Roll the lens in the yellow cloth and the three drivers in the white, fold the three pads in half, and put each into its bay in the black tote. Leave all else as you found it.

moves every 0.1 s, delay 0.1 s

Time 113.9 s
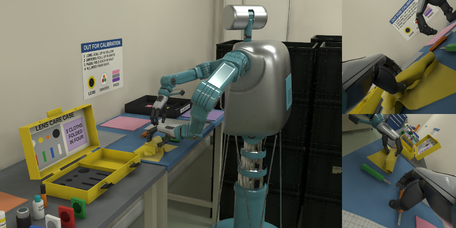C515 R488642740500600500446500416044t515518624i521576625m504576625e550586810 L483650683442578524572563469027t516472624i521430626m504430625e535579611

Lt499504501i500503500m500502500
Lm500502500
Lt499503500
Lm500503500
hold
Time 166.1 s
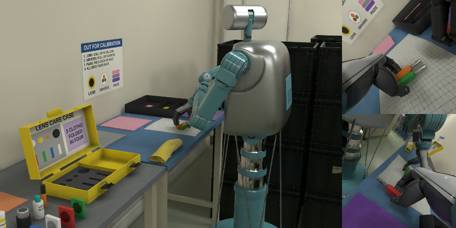C515 R544649808500600500457500410018t516529624i522561625m505562625e611575860 L519655774501600500592500461049t515484624i521420625m504420625e537625693

Lt500497500
Lt500492499i500506499m500504499
Lt500499500i500502500m500503500
Lt500498500i500502500m500501500
Lt500502500i500500501m500501500
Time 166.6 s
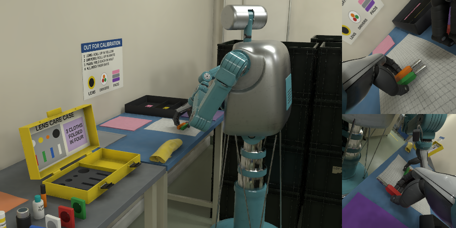C515 R544649808500600500457500410018t516529624i522561625m505562625e611575860 L519655774501600500592500461042t515481624i521424625m504423625e537625693

Li500501500
Li500500499
Li500500499
hold
hold
R500497501500502500500 Lt500502500i500497500m500497500
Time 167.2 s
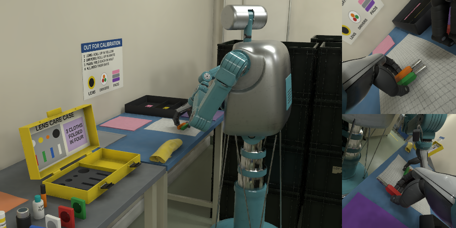C515 R544649808500600500457500410018t516529624i522561625m505562625e611575860 L519655774501600500592499461044t515483624i521424625m504424625e537625693

R500494502500504500500 Lt500503500
R499493503500506500500 L500499500t500505500i500495500m500495500
R499492503500508500500 L500498500t500503500i500498500m500498500
R499492503500510500500 L500495499t500503500i500497500m500497500
R499492502500510500500e506492502 L499492498e494497501
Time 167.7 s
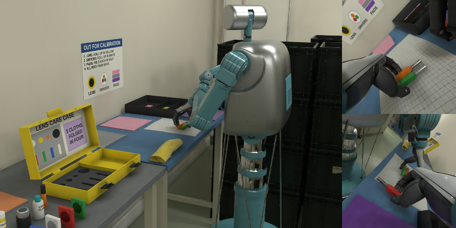C515 R544646809500600500449500414018t516529624i522561625m505562625e614574860 L519655774501600500592499461052t515487624i521420625m504420625e537625693

R499493502500511500500 L499487497
R498494502500512500500 L499484496
R499497503500512500500 L500484495
R498498501500513500500 L499485494
R498498499500515500500 L499488489
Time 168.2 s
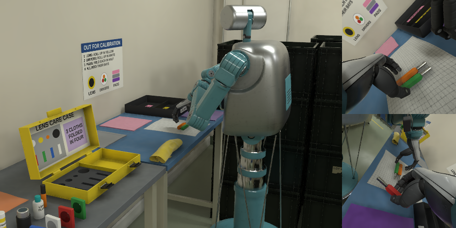C515 R542643809500600500433500426018t516529624i522561625m505562625e616571861 L519648772501600500592499461055t515488624i521418625m504418625e534624693

R497498497500516500500 L499491483499501501500t500499500
R495499496500517500500 L498492476499502500500t501494500i500503500m500501500
R493499493500517500500 L496493469499502500500t500497500i500502500m500502500
R491499490500518500500 L493494464499503500500t500497500m500501500
R490499488500518500500 L492495462500503500500t500494499i500504500m500503500e492497461
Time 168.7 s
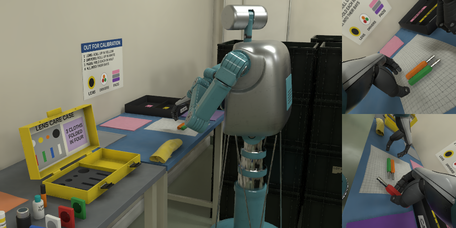C515 R540642806501600500414501449018t516529624i522561625m505562625e615573860 L517643761500600500591500459050t515485624i521420625m504419625e532624684

R490498487500518501500 L493496463500503500500t500499500i500503500m500504500e493495461
R490498487500518501500 L494497466500503500500t500497500m500502500e496494464
R490499487500517500500 L494499471499503500500t500500501i500501500m500502500e498494467
R490500487500516500500 L494500473t500499500e499493469
R490500486500515500500 L493500474500502499500t500494499i500505500m500503500
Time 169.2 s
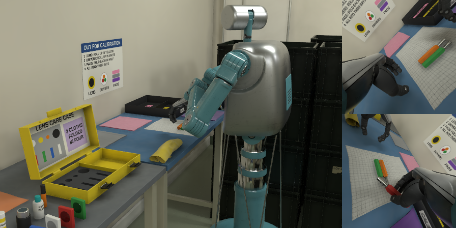C515 R534642800501600500402500480018t516529624i522561625m505562625e607581858 L513641742500600500589500454044t515481624i521423625m504422625e529622663

R491500485500515500500 L493500475500503499500t500498500i500504500m500504500
R490501483500515500500 L494500477500503500500t500497500i500501500m500501500
R489501481500515500500e470517483 L495500480500503500500t500500501i500501500m500502500
R488502480501515500500e468516480 L496500485t500499500m500501500
R488502480501514500500e469517478 L497500490t500495499i500504500m500503500
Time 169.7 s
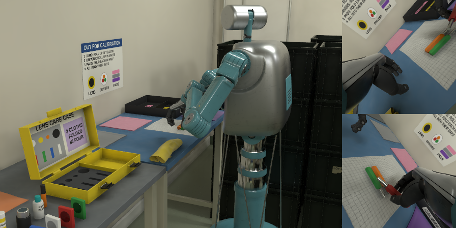C515 R529642791501600499400501508018t516529624i522561625m505562625e594590851 L510641729500600500586500449037t515478624i521427625m504426625e529617647

R489503480500513500500e473516477 Lt500499500i500499500m499500500
R490503482500512500500 L499500499t500496499i500501500m500501500
R492503484500509500500 L499500500t500501500m500502500
R493503487500507500500 Lt500498500i500502500m500501500
R494503490501505501500 Lt500502500i500501500m500502500
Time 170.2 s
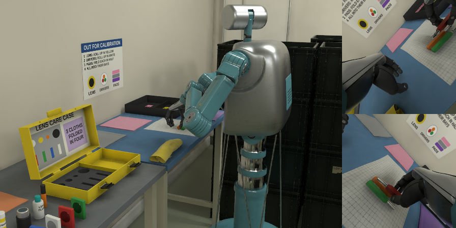C515 R523644781501600499405501531018t516529624i522561625m505562625e580598839 L509641726501600500586499449031t515475624i521429625m504428625e530615644

R496504491501504501500 Lt500499500m500501500
R497504492500503500500 Lt500495499i500503499m500502499
R497504493500502500500 Lt500501500i500499500m501500500
R498504495500502500500 Lt500498500i500501500m500501500
R499503497 Lt500495499i500503500m500502500
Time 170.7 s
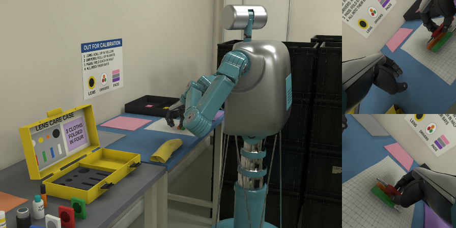C515 R520646776500600500407500538018t516529624i522561625m505562625e576601833 L509641726501600500586499449027t515473623i521431624m504430625e530615644

R499501499
Lt500504501i500499501m500500501
hold
Lm500499500
R500500500
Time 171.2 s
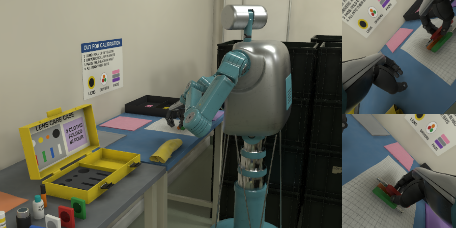C515 R520646776500600500408500539018t516529624i522561625m505562625e575602832 L509641726501600500586499449028t515474624i521431625m504431626e530615644

R500501500
R500503499
R500505499
R500505499
R500505500
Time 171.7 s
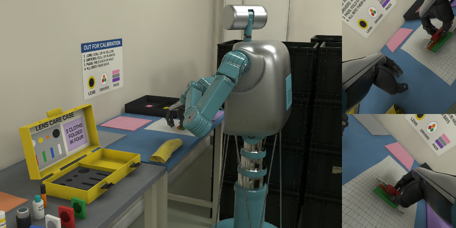C515 R520648775500600500408500539018t516529624i522561625m505562625e575602832 L509641726501600500586499449030t515476624i521430626m504431625e530615644

R500506499
R500505499
R500504499
R500503500
R500502500
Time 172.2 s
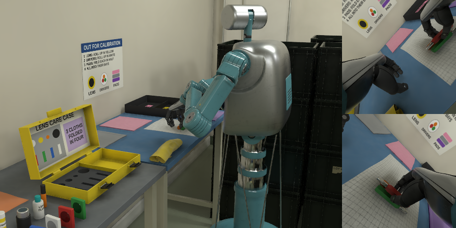C515 R520650775500600500408500539018t516529624i522561625m505562625e576604831 L509641726501600500586499449030t515476624i521430626m504431625e530615644

hold
Rm500497500
hold
Rt501513496i499494498m500498499
Rt500504499i500498499m500499499
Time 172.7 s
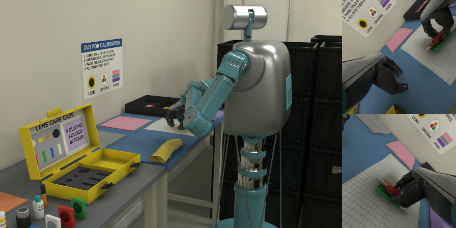C515 R520651775500600500408500539018t516529624i522561625m505562625e576604831 L509641726501600500586499449030t515476624i521430626m504431625e530615644

Rt500499500i500499500m500500499
Rt500498500i500501500m500501500
Rt500498500m500502500
Rt500498500i500502500m500503500
Rt500497500i500503500m500503500
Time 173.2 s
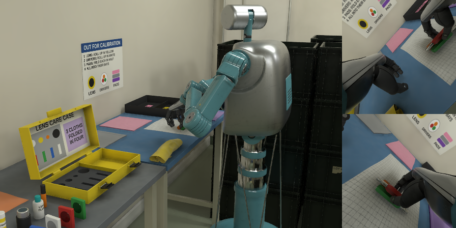C515 R520651775500600500408500539021t516527624i522563625m505563625e576604831 L509641726501600500586499449030t515476624i521430626m504431625e530615644

hold
Rt500499500
Ri500502500m500501500
Rt500499500i500504500m500504500
hold
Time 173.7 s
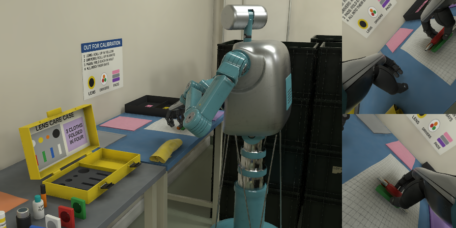C515 R520651775500600500408500539027t516525624i522566625m505566625e576604831 L509641726501600500586499449030t515476624i521430626m504431625e530615644

R500499500t499498500i499503500
R500497501
R501495501i500502500m500501500
R502493502i500501500e497495503
R502490502
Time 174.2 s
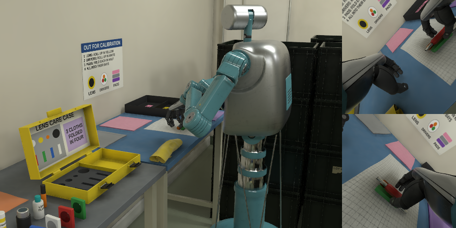C515 R520650775500600500408500539033t515523624i521570625m505570625e576603832 L509641726501600500586499449030t515476624i521430626m504431625e530615644

R502489503
R502488503
R502490502
R501493502
R501496501
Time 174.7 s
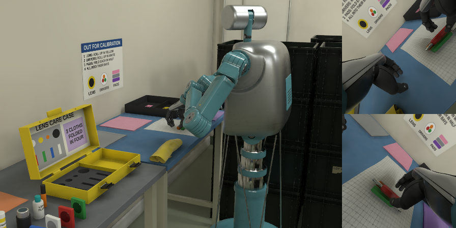C515 R521644777500600500408500539034t515523624i521571625m505571625e575601834 L509641726501600500586499449030t515476624i521430626m504431625e530615644

hold
hold
hold
B497499500
B487496500
B473492500
